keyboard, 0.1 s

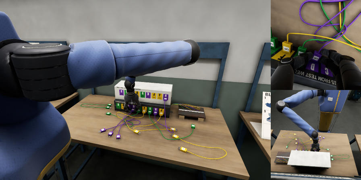R -30 618 1076, 6 96 28, -100 7 -1, 22, tips 0 -20 175, 15 26 177, -15 23 178. Base. Camera 667, -1 38 92, 100 2 0

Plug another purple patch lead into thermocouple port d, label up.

> a1 e1 x1
